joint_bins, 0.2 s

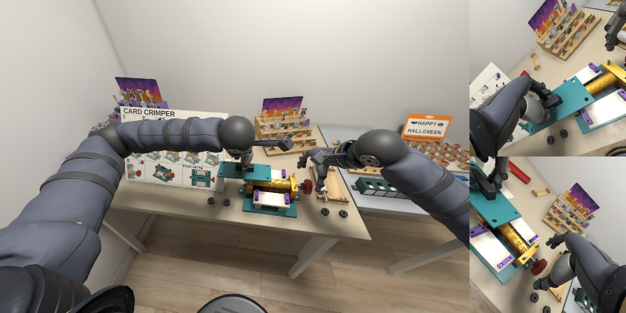R joints 66 44 -55 120 58 -86 40, 514 -131 140, 0 0 -100, 91 41 0, 84, tips 15 -3 125, 24 96 126, 6 96 126, -10 40 66, -22 39 60. L joints 87 32 -78 122 56 -102 89, 486 77 156, 0 0 -100, -99 -12 0, 12, tips 15 -33 124, 24 -60 125, 7 -60 126, -10 -42 56, -22 -42 51. Torso joints 655. Base. Camera 132 21 523, 72 18 -67, 25 -97 0

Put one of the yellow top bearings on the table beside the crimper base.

134 102 116 125 99 96 180 224 128 128 128 128 128 128 128 128 128 128 128 128 128 128 128 124 164 136 151 133 134 116 1 128 128 128 128 128 128 128 128 128 128 128 128 128 128 128 127 128 128 128
